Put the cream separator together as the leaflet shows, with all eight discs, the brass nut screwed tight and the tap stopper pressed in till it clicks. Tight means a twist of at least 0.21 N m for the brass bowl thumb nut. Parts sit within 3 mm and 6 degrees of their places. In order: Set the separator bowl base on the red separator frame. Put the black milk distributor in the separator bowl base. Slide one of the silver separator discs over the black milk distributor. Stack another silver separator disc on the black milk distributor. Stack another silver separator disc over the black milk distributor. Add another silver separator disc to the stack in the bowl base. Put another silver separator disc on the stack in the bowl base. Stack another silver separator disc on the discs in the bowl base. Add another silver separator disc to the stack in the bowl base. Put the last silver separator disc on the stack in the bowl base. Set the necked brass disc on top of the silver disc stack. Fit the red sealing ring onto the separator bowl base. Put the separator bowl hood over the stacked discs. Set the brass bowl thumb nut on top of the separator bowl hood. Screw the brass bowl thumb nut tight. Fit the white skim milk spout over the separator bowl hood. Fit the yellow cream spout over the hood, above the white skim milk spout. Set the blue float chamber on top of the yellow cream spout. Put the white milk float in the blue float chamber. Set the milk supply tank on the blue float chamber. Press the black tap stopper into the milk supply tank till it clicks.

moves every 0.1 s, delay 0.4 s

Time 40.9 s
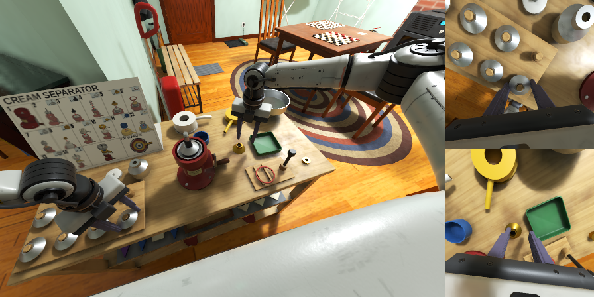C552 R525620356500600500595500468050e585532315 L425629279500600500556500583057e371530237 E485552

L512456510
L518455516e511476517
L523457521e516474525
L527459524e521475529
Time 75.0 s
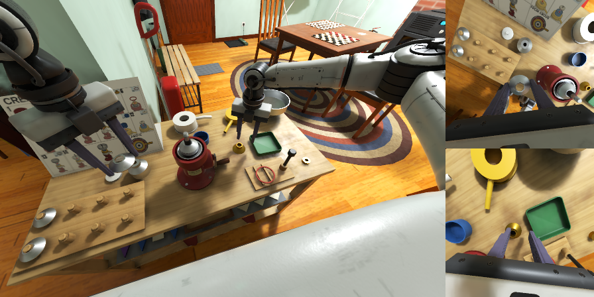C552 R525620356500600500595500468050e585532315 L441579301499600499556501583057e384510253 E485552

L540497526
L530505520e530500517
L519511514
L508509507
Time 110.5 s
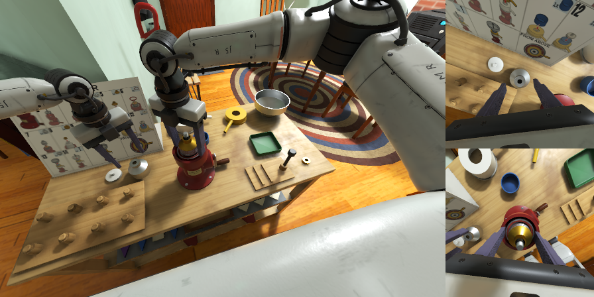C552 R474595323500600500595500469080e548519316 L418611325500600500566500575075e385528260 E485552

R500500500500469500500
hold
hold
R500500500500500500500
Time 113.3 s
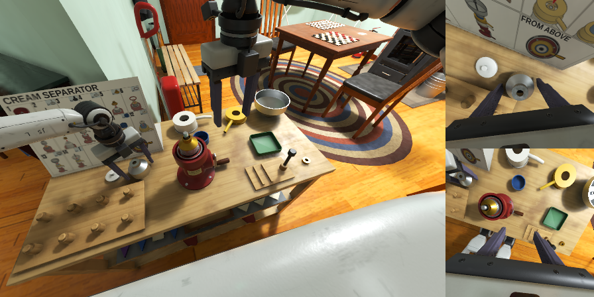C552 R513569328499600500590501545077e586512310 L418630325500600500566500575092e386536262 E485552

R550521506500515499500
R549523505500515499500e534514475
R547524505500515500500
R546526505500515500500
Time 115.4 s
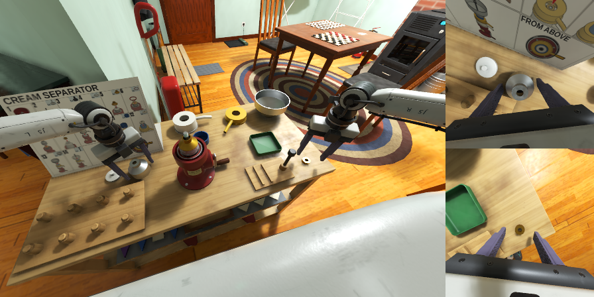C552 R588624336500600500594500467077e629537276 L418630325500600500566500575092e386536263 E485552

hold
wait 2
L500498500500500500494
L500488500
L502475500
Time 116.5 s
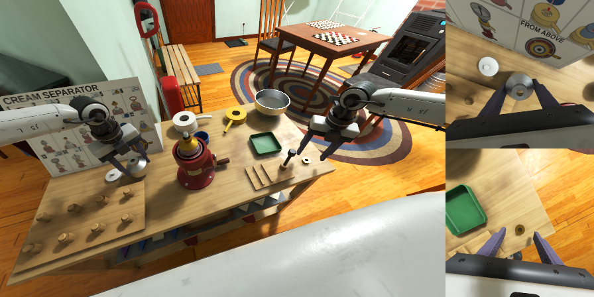C552 R588624336500600500594500467077e629537276 L419623325500600500566500575070e385532261 E485552

L531456499500494500500e514475508
L534458498500494500500e516478509
L536461499500494500500e519481511
L538463499499495500500e522480511
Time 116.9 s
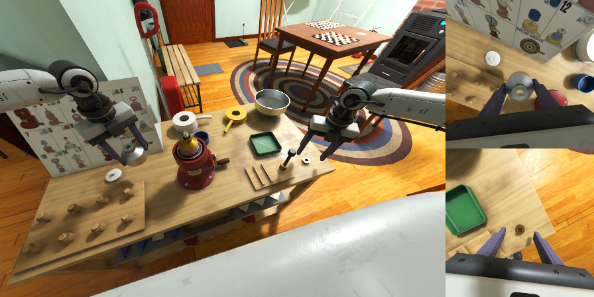C552 R588624336500600500594500467077e629537276 L426604325500600500562500579070e387524262 E485552

L540465499499495500500
L542467499500495500500
L544470499501495499500
L544477499501495499500
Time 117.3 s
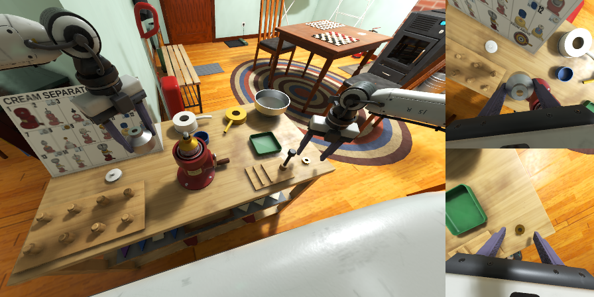C552 R588624336500600500594500467077e629537276 L443583324499600500553500585070e397512267 E485552

L543485499500497500500
L532499499500498500500
L519510499
R500500499 L507509500
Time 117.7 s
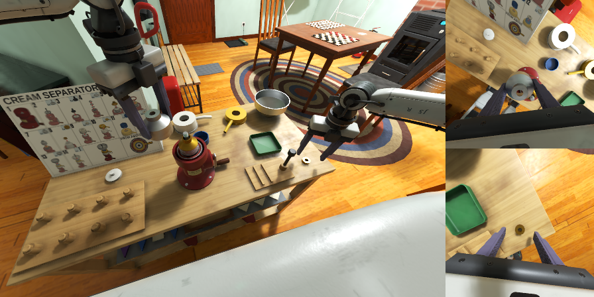C552 R588624336500600500594500467077e629537276 L459571324499600500547500588070e406506271 E485552

L502503500
hold
hold
R500510501500500500475 L500505501
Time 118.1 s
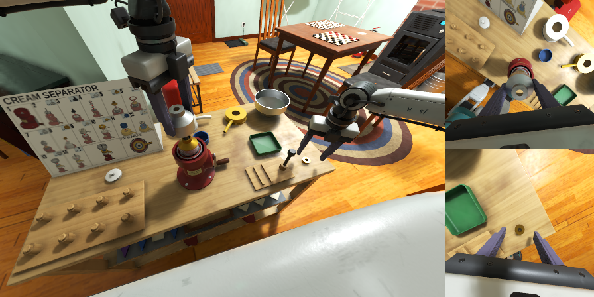C552 R588624336500600500594500467077e629537276 L474570323499600500544500590070e416505276 E485552

R500520501 L500512501e500502501
R500522500 L500519500
R500518500e498500506 L500522500
R500511500e498498504 L500525500
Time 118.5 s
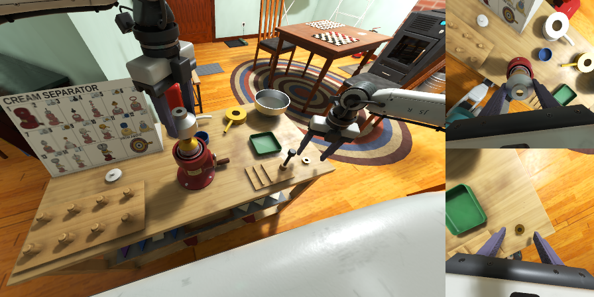C552 R588624336500600500594500467077e629537276 L474570323500600500544500590070e416505276 E485552

L499526500
L500524500
L500521500
L500517500
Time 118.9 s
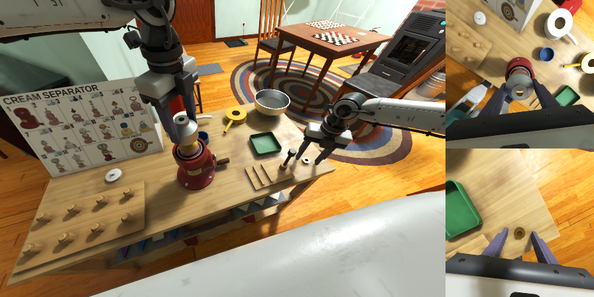C552 R588632336500600500594500467053e628538279 L474578323500600500544500590070e415507277 E485552

L500512500
hold
L500501500
hold
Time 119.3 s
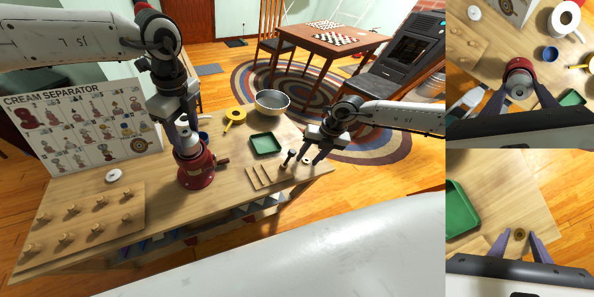C552 R588633336500600500594500467052e628537279 L474590323500600500544500590070e415513278 E485552

hold
R500500500500500500474 L500501500500500500515
hold
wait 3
R500500500500500500491 L500500500
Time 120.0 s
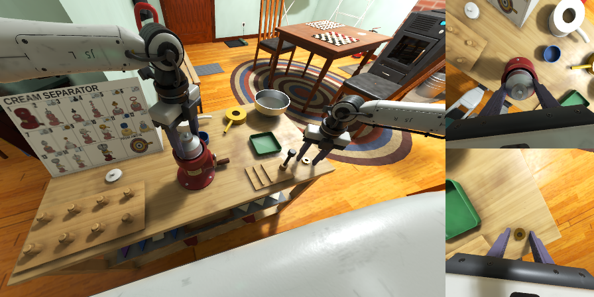C552 R588633336500600500594500467052e628537279 L474592323500600500544500590070e414514279 E485552

R500493500 L500493500
R500482500 L500481500
R496469500 L497471500
R490458499 L493466500
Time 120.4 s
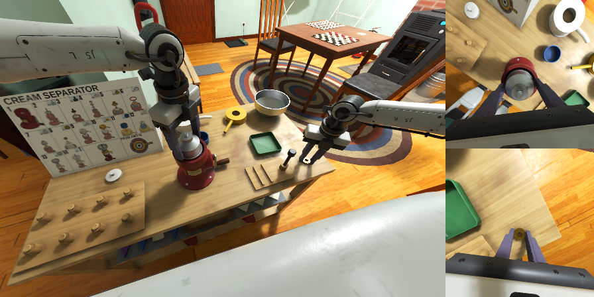C552 R588633336500600500594500467031e628537279 L474593323500600500544500590085e414514279 E485552

R483453498 L482471499
R476454497 L467483498
R468457496 L456496498e471498483
R463461496 L452505499e469503481
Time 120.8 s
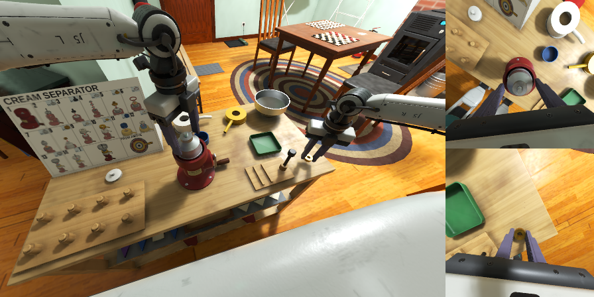C552 R588626336500600501594500467030e629537277 L473585323500600500544500590085e414511278 E485552

R459465496e485486523 L451511498e470508482
R457468495e482483525 L451516498e471511482
R455471494e478483526 L452519498e474512483
R453475494e475484527 L454521498e477512483
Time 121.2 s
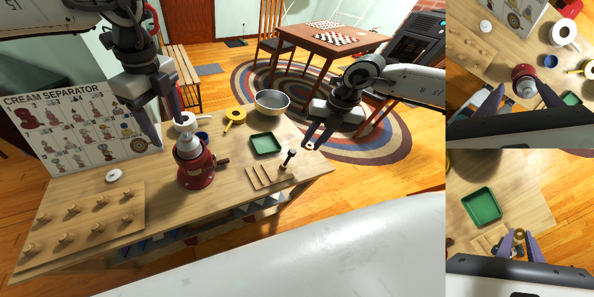C552 R577605335500600501594500467030e628534279 L460577323500600500544500590085e405508272 E485552

R451477495e472483527 L454522498
R450479495 L455523498
R450481494 L456525498
R449482494 L457527499
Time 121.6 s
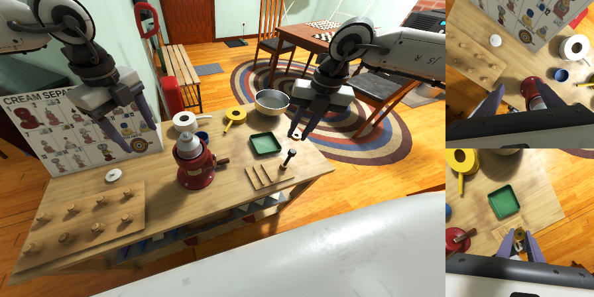C552 R559591333501600501594500467030e620527290 L439583322500600500544500590085e392512263 E485552

R449484494 L458529499
R448486494e457484518 L460531498
R448487495e455484515 L463533498
R448489495e454488513 L466535499
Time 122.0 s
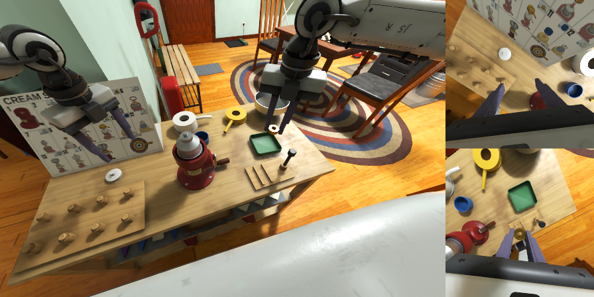C552 R534580330501600500594499467030e601518305 L416595321500600500544500590085e381521254 E485552

R447491494e452490510 L475533499
R447493494e451491507 L485529499
R448494494 L492519500
R448497494 L498508500
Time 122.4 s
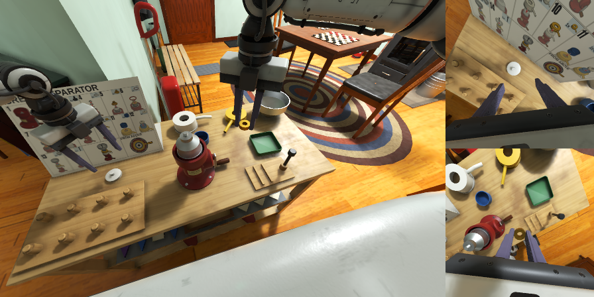C552 R510574328501600500594499467030e580511312 L399610320500600500544500590085e377528250 E485552

R455502495
R467506496
R480506498
R492503500
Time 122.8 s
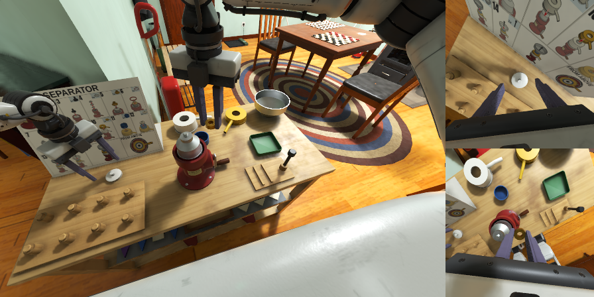C552 R490571325501600500594499467030e563509314 L393620320500600500544500590085e377532250 E485552

hold
hold
hold
R500506500
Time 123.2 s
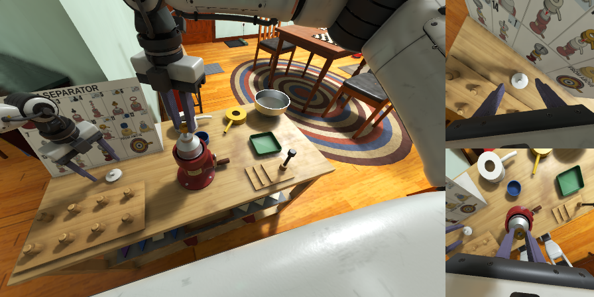C552 R474573323501600500594500467030e548510314 L393621320500600500544500590085e377532250 E485552

R501511500
R501512500
R500509500500504500500
R500505500500522500500
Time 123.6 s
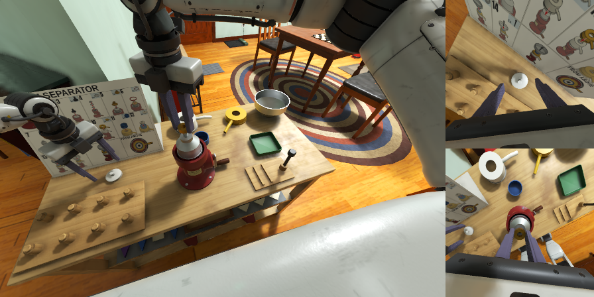C552 R474573324500600501594500467030e548510314 L393621320500600500544500590085e377532250 E485552

R500502500500542500500e500492497
R501501500500551500500
R501501501500552500500
R500501501500552500500
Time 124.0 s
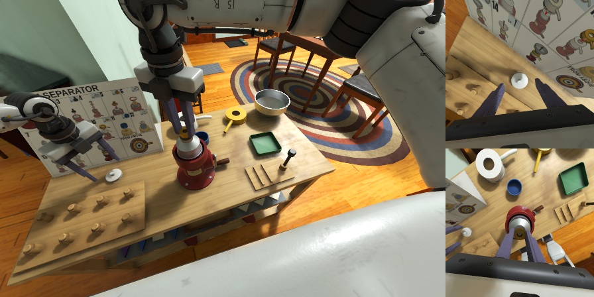C552 R474578324500600500594500465030e549512314 L393621320500600500544500590085e377532250 E485552

R500501500500553500500
R500501500500553500500e500489495
R500501501500552501500
R500501501501552500500
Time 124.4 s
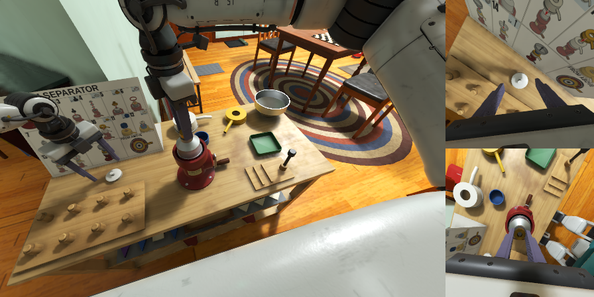C552 R474578324500600500539500408030e548508313 L393621320500600500544500590085e377532250 E485552

R500501501501552500500
R500501501500553500500e498488493
R500501501500553500500
R500501501501552500500
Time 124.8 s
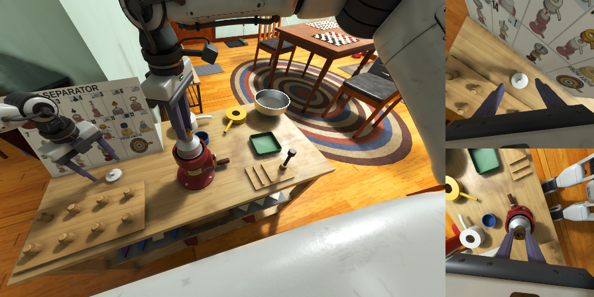C552 R474578324500600500460500408030e548503311 L393620320500600500544500590085e377532250 E485552

R500501501501552500500
R500501501500552500500
R500501501500553500500
R500501500500553500500e494485489
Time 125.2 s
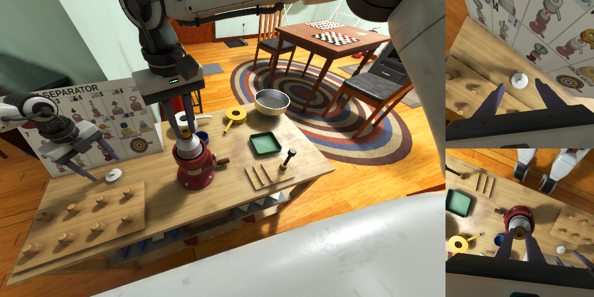C552 R474578324500600500410500457030e547499309 L393620320500600500544500590085e377532250 E485552

R500501500501552500500
R500501500501552500500
R500501501500552500500
R500500501500552500500
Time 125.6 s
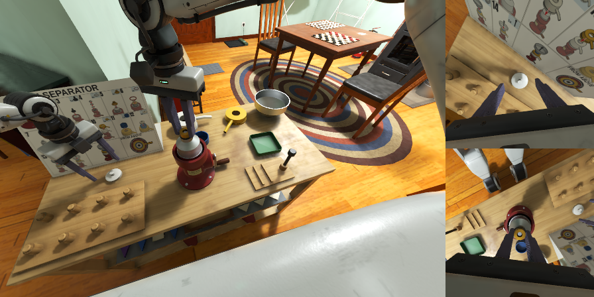C552 R474578324500600500406500535030e545495306 L393620320500600500544500590085e377532250 E485552

R500500501501549500500
R500500501501530500500
R500500501501510500500
L500500501
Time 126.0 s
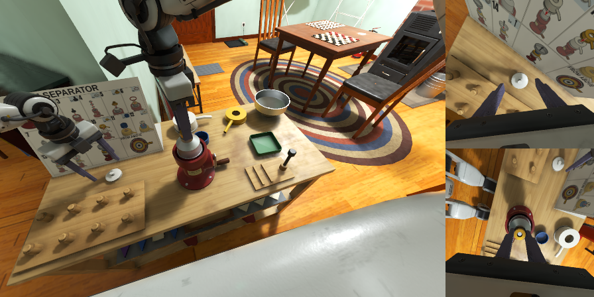C552 R474578323500600500460500592030e542489301 L393620320500600500544500590085e377532250 E485552

hold
R500500501501500500512
hold
hold
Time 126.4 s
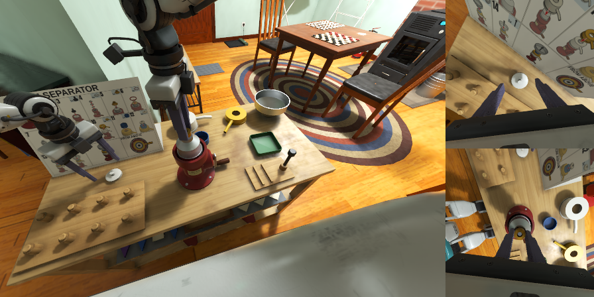C552 R474578323500600500506500600030e540486298 L393620320500600500544500590085e377532250 E485552

hold
hold
hold
R500501500500498500500
R500501500500492500500
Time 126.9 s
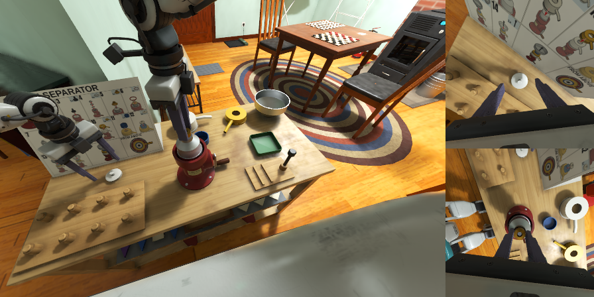C552 R474578324500600500507500600042e540486297 L393620320500600500544500590085e377532250 E485552

R500500499499483500500
R500500499499468500500
R500500500500455500500
R500500501501450500500
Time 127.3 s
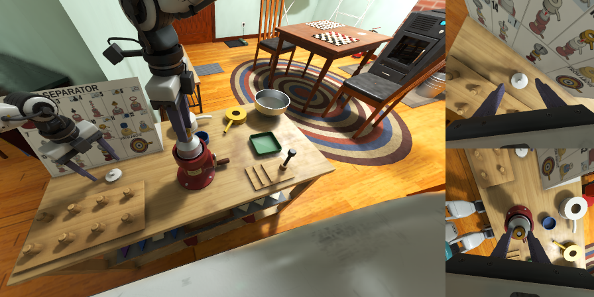C552 R474578324500600501505499600042e540486298 L393620320500600500544500590085e377532250 E485552

R500500500500450500500
R500500500500450500500
R500500500500449500500
R500500500500449500500
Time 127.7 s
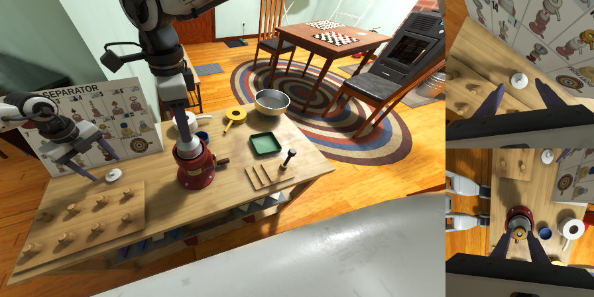C552 R474578324500600500460500592042e543489301 L393620320500600500544500590085e377532250 E485552

R500501500500449500500e503509506
R500501500500450500500
R500500500500450500500
R500500500500449500500
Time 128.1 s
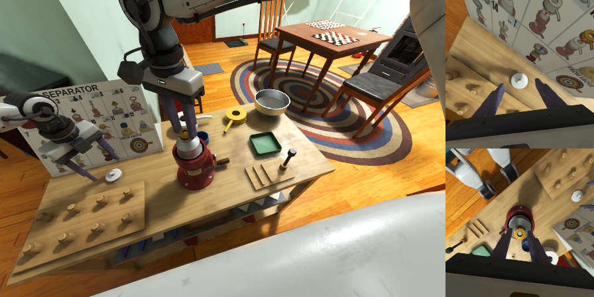C552 R474578324500600500407500537042e545495306 L393620320500600500544500590085e377532250 E485552

R500500500500449500500
R500500500500450500500
R500500500500450501500
R500500500500449500500e503508504
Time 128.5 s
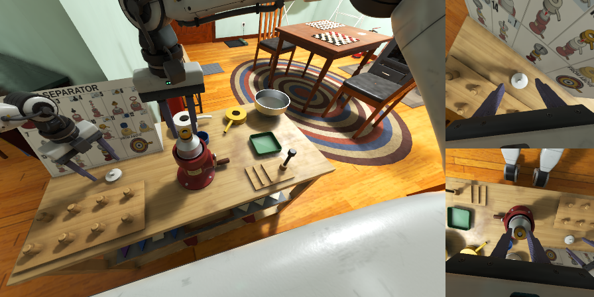C552 R474578324500600500408500461042e547499309 L393620320500600500544500590085e377532250 E485552

R500501500500449500500
R499500499500449500500
R500500500500450500500
R500500500500450500500
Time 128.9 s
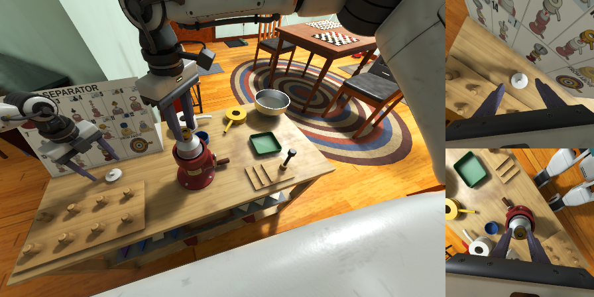C552 R474578324500600500462500407042e548505312 L393620320500600500544500590085e377532250 E485552

R500500500500449500500e501506502
R500500500500449500500
R500500500500450500500
R500501500500450500500
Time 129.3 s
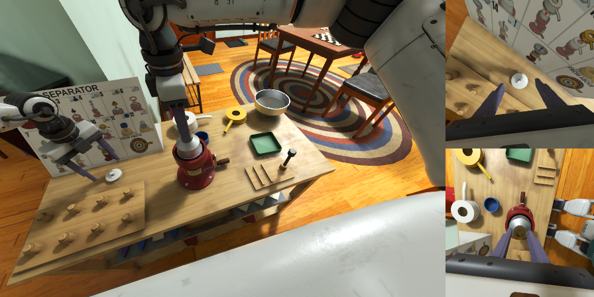C552 R474578324500600500547500412042e549510314 L393620320500600500544500590085e377532250 E485552

R501500500500449500500
R500500500500449500500
R500500500501449500500e499503501
R500500500501449500500
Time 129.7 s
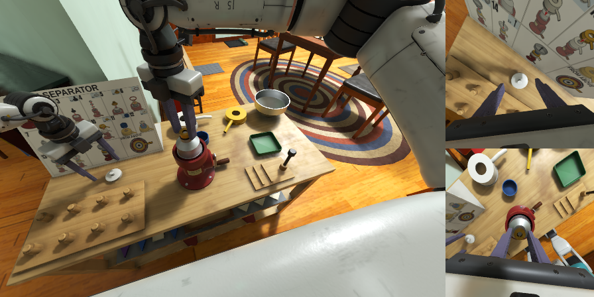C552 R474578324500600500592500462042e549512315 L393620320500600500544500590085e377532250 E485552

R500500500500453500500
R500501500500471500500
hold
hold
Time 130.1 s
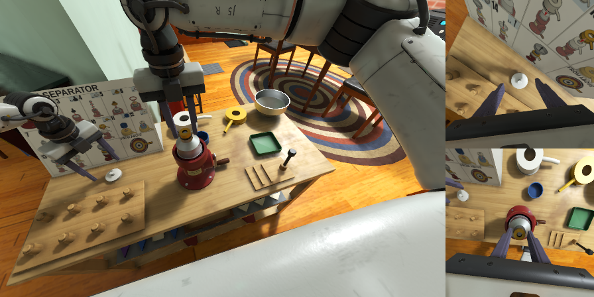C552 R474578323500600500588500547042e549516316 L393620320500600500544500590085e377532250 E485552

hold
R500500500500500499483
hold
hold
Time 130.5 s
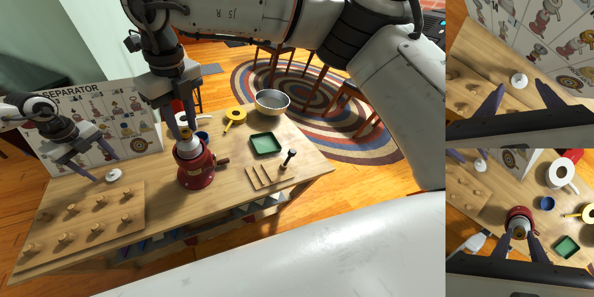C552 R474578324500600500566500575042e549517316 L393620320500600500544500590085e377532250 E485552

hold
hold
hold
R500500500500505500500
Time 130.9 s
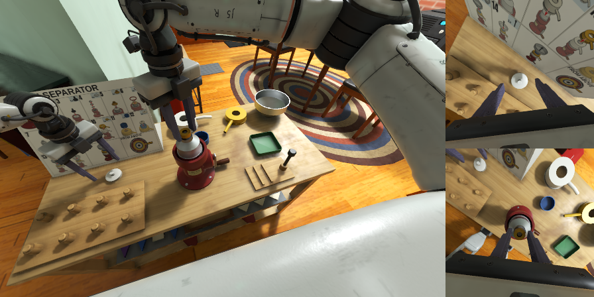C552 R474578324501600500566500575042e548517316 L393620320500600500544500590085e377532250 E485552

R500501500500512500500
R500501500500524500490
R500501500500539501500
R500501500500548501500
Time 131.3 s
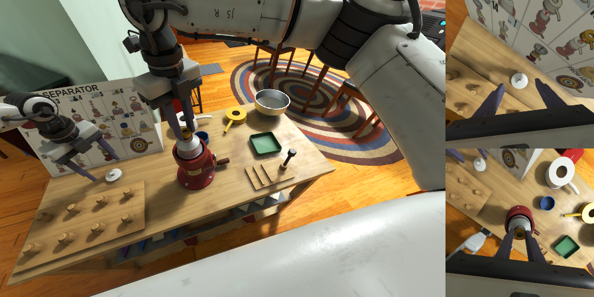C552 R474578323500600500567500574031e548517316 L393620320500600500544500590085e377532250 E485552

R500501500500550500500e500490497
R499501501500550500500
R500501501500551500500
R500501501500551501500
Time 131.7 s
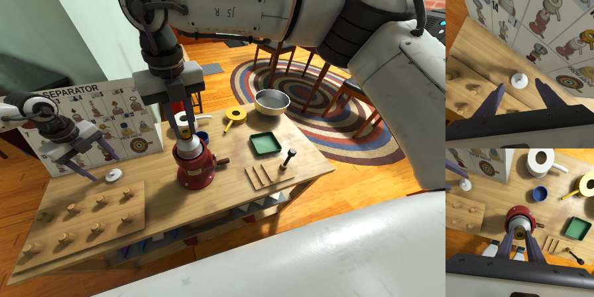C552 R474578323500600500593500537031e549516316 L393620320500600500544500590085e377532250 E485552

R500501500500550501500
R500501500500550500500
R500501501500551500500
R500501501500551500500e500489496
